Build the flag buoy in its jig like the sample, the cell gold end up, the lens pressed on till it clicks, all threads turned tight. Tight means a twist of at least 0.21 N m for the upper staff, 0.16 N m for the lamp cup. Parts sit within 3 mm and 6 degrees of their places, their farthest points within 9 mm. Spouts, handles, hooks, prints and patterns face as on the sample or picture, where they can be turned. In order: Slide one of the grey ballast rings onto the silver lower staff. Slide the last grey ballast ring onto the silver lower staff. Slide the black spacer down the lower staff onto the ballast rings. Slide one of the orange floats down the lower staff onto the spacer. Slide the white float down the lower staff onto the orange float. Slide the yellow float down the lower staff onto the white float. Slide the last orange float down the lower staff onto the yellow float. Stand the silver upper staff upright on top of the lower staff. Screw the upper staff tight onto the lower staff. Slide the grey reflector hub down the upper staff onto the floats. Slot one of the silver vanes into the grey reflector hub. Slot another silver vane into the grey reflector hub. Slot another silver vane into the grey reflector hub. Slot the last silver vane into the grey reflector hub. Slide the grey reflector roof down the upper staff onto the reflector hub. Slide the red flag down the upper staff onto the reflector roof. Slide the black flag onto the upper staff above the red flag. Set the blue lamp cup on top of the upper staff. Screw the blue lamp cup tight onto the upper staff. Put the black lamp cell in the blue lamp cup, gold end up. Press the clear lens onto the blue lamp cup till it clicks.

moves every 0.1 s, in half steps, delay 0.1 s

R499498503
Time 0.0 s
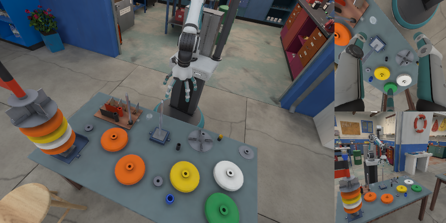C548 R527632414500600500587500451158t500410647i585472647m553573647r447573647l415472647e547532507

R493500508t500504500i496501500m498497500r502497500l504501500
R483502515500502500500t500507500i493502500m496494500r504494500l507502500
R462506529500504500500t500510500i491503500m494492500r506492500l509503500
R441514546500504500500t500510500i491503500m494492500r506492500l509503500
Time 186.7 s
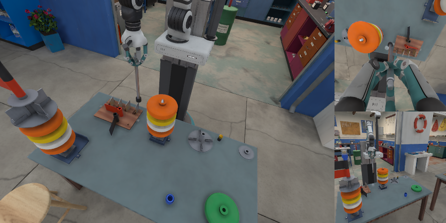C548 R471593412500600500455500589009t500489645i511496645m508510646r493511646l488497645e518481488

R499454503e500458500
R501458502e499458498
R501464502e498458494
R499476503e496466495
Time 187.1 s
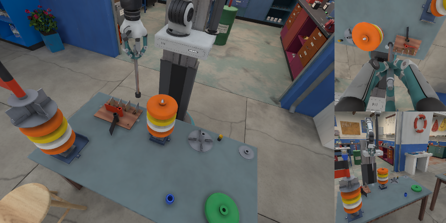C548 R471586412500600500455500589009t500489645i511496645m508510646r493511646l488497645e518474488

R499486503e498482496
hold
hold
R508488494500498500500
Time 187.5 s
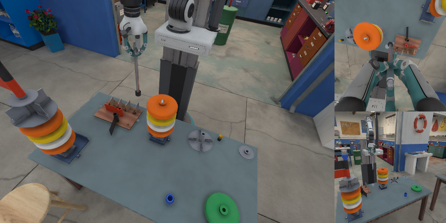C548 R471584412500600501455500589009t500489645i511496645m508510646r493511646l488497645e517470487

R522478486500496500500
R543464473498492501500
R562456461498488501500
R578460453499486498500
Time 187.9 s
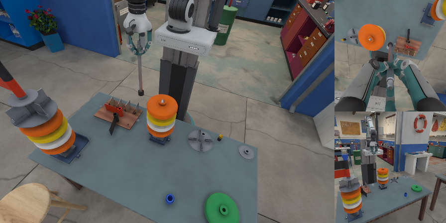C548 R478579408500600500451500587009t500489645i511496645m508510646r493511646l488497645e519469488

R582470451499486498500
R571482458499488498500
R556488468499490498500
R535494481499494498500i461512461r526463452
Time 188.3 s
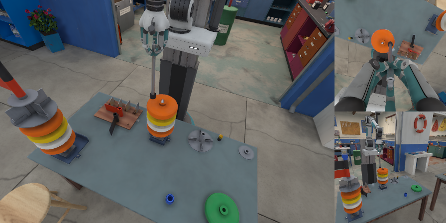C548 R494573398500600500443500582009t500489645i511496645m508510646r493511646l488497645e520469488

R520496490500496500500
R507496497
R503496501
hold
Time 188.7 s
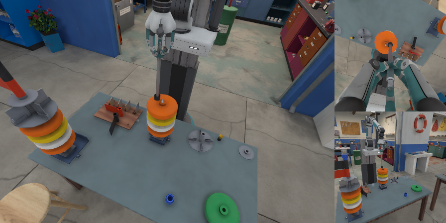C548 R498573395500600500441500581009t500489645i511496645m508510646r493511646l488497645e520470486

R499498503
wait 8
Ri461512462m473464452
R498496505
hold
hold
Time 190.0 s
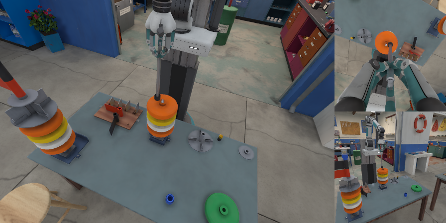C548 R498573395500600500441500581009t500489645i511497645m507510646r493511646l488496645e521470486

hold
R504498505
R512500508
R516502508
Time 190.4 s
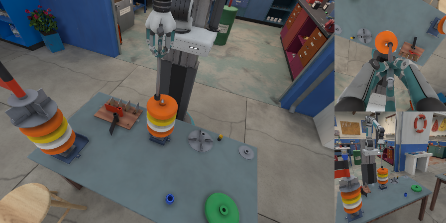C548 R498573396500600500441500581009t500489645i511497645m507510646r493511646l488496645e521470486

R516504508
R517504510
R515504511i462511463r526463451
R513502510
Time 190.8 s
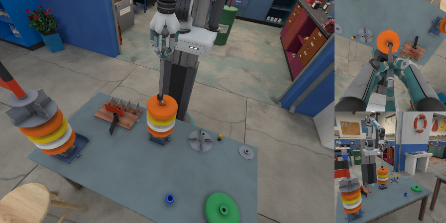C548 R502574397500600500441500581009t500489645i511497645m507510646r493511646l488496645e521469488

R509500507
R506498504
R503498503
hold
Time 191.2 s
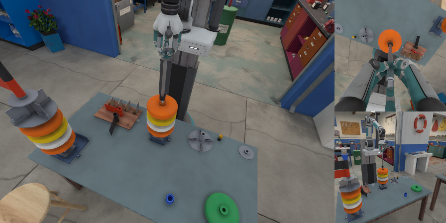C548 R505575398500600500441500581009t500489645i511496645m507510646r493511645l488496645e522469489

hold
hold
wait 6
R499502503
R499504503
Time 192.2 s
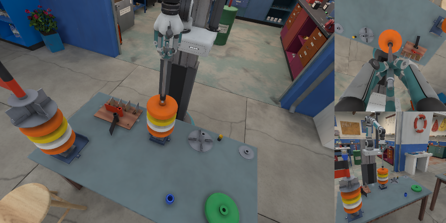C548 R505575398500600500441500581009t500489645i511496645m507510646r493511645l488496645e522469489

R499504503
R499502503
R499502503
R499502503
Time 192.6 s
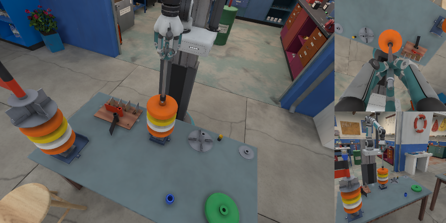C548 R505576398500600500441500581009t500489645i511496645m507510646r493511645l488496645e522469488

hold
R498502501
R498504501
R497506499t499533471i462511464m474464451
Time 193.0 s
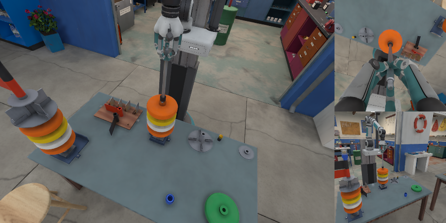C548 R505577398500600500441500581009t500489645i511496645m507510646r493511645l488496645e521469488

R497506499
R497506497
R497504499
hold
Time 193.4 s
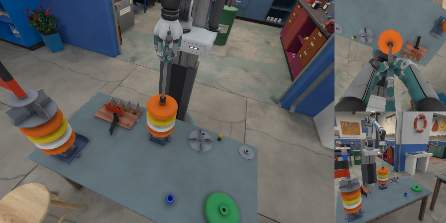C548 R505579397500600500441500581009t500488645i511496645m508510645r493510645l488496645e521470486

hold
R499500503
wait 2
R499500503498532501500t499529476i467510472m475467460r524466459l536514465
R499500503498564501500t499525481i473508480m478471468r522470467l531512473
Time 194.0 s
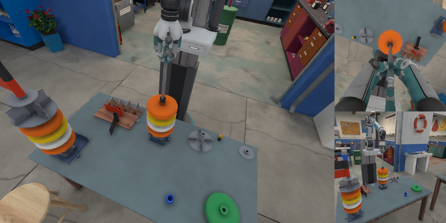C548 R505579397500600500448500585009t500488645i512496645m508510645r493510645l488496645e521470486

R499500503499578498500t499522484i476507484m480473472r520473472l528511477
R499502503499574498500t500517489i483505489m485480482r515479481l521508485
R499502503500548500500t500506497i493502497m494492495r505492495l508503496
Rt500500499i499500500m499500500r499500500l501500500
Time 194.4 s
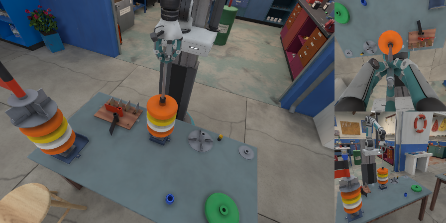C548 R505579397500600500491500600010t500487646i512496646m508510646r493511646l488496645e521470486

Rt500500499i500500499m499500500l500500499
R499504503500500500500t500500499m499500499r500500499l500500499
Ri500501499m500500499r500500499l500500499
Rt500498500i502500500m501502499r498502500l498499500
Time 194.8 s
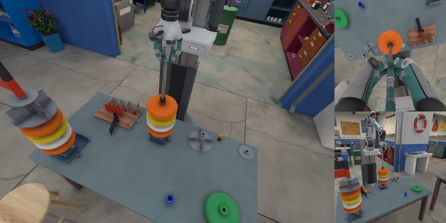C548 R505579397500600500495500600014t500486646i514495646m509512646r492512646l486496646e521470486

Rt500494500i505499500m502505499r496504500l495498500
Rt500493500i507498500m503506500r496504500l494498500
R499498503500476500500t500496501i505499501m502504501r498503501l496499501
R499498503500434500500i502499501
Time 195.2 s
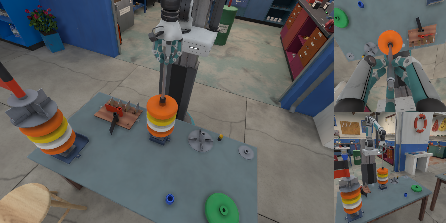C548 R505580397500600500493500600024t500479646i519494646m512516646r488516646l482494645e521470486

R499498503500404500500i500500501m500500501
R496498502500394500500
R496498502500392500500
R497498503500392500500
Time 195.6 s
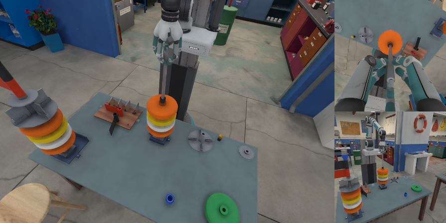C548 R505579397500600500431500573026t500479647i520493647m512517647r488517647l480494646e521470486

R499498503500392500500
R499498503500392500500
R497498503500392500500
R497498503502392499500
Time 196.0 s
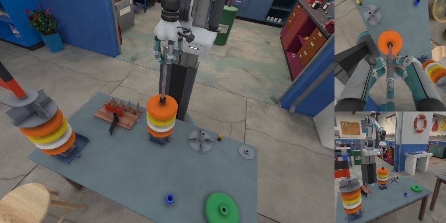C548 R505579397499600500400499502026t500479647i520493647m512517647r488517647l480494646e521470486

R499500503502392499500
R499500503500392500500
R497498503500392500500
R497498503500392500500
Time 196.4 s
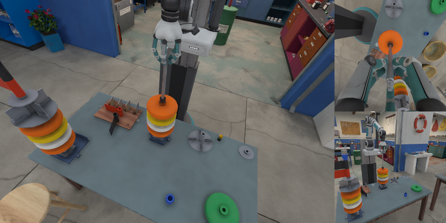C548 R505579397499600500436500424026t500479647i520493647m512517647r488517647l480494646e521470486

R499498503500394500500
R499498503500394500500
R498498501500392500500
R497500503500392500500
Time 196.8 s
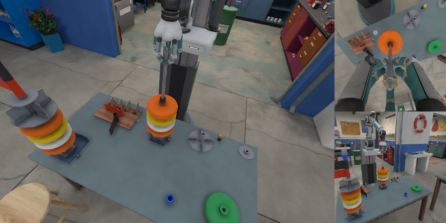C548 R505579397499600500499500400026t500479647i520493647m512517647r488517647l480494646e521470486

R497500503500392500500
R499498503500392500500
R499498503500392500500
R499498503500392500500
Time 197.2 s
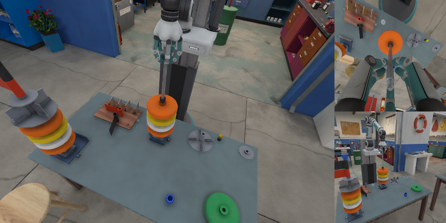C548 R505579397500600500577500436026t500479647i520493647m512517647r488517647l480494646e521470486

R497498503500392500500
R496498502500392500500
R499498503500392500500
R499500503500392500500
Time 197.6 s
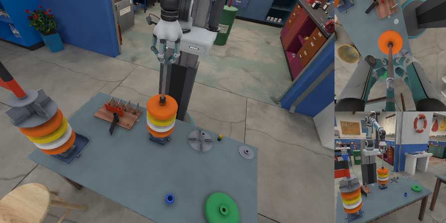C548 R505579397500600500600500500026t500479647i520493647m512517647r488517647l480494646e521470486

R499500503500392500500
R497498503500392500500t500503500i497501500m499498500r501498500l502500500
R497498503500392500500t500505500i495502500m497496500r503496500l504501500
R497498503500402500500t500505500i495502500m497496500r503496500l505501500
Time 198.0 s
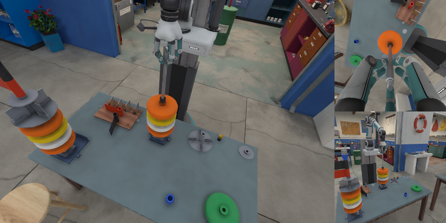C548 R505579397500600500570500571023t500481647i519494647m512516647r489516647l481494647e521470486

R499498503500440500500t500505500i495502500m497495500r503495500l505502500
Rt500505500i494502500m497495500r503495500l505502500
Rt500501499i498500499m499499499r501499499l501501499
Rt500505496i492502495m495493495r505493495l508503495
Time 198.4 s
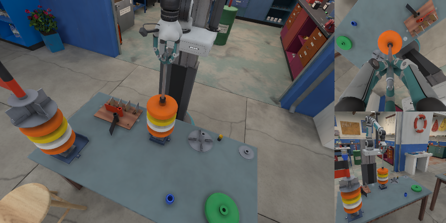C548 R505579397500600500540500592013t500486647i514496648m509512648r491512648l486495647e521470486

R499500503500510500500t500511493i486505490m491488490r509487490l515505490
R499498503498548501500t500513492i482506488m489485488r511484488l518506488
R499498503498586501500
R497496503498604501500t500510495i487505492m491489492r508488492l514503492
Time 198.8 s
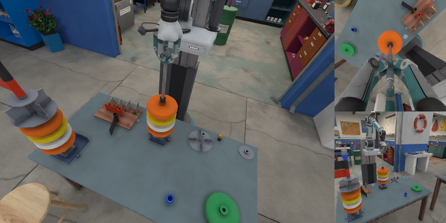C548 R505580397500600500567500574010t500487646i512496646m508510646r493511646l487496645e521470486

R497496503499608498500t500512493i484506489m489487490r509485489l517504490
R499496503499610498500t500514492i481507487m488485488r511483487l519505488
R499496503500608500500t500514491m487484487l520505487
R499496503500608500500
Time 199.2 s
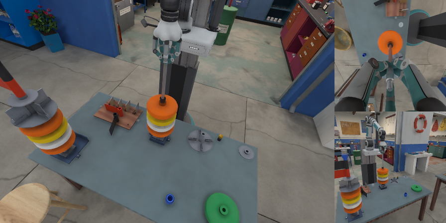C548 R505580397500600500600500504010t500487646i512496646m508510646r493511646l487496646e521470486

R497496503500608500500
R497496503500608500500
R499496503498608501500
R499496503498608501500
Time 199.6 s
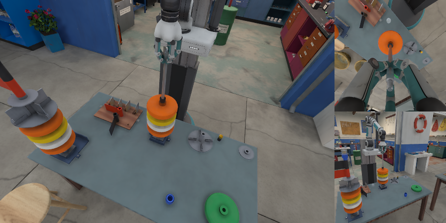C548 R505580397500600500580500439010t500487645i512496646m508510646r493511646l487496645e521470486

R497496503500608500500
R497496503500608500500
R497496503500608500500
R497496503500608500500i481508486m487485487r511482486l520504487
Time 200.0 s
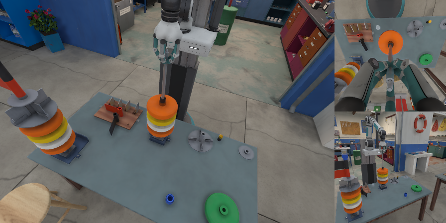C548 R505580397499600500513500401010t500487645i512496646m508510646r493511646l487496645e521470486

R497496503500608500500
R497496503500608500500
R499496503498610501500
R499496503498610501500
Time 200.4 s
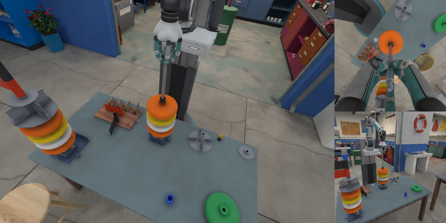C548 R505580397499600501438500421010t500487645i512496646m508510645r493511646l487496645e521470485

R497496503500608500500
R497496503500608500500
R499496503500608500500
R500496504498608501500
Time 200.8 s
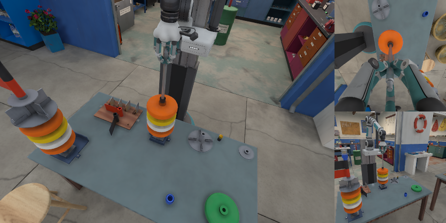C548 R505580397500600501401500489010t500487645i512496646m508510645r493511646l487496646e521470485

R498496505498608501500
R497496503500608500500
R499496503500608500500
R499496503500608500500
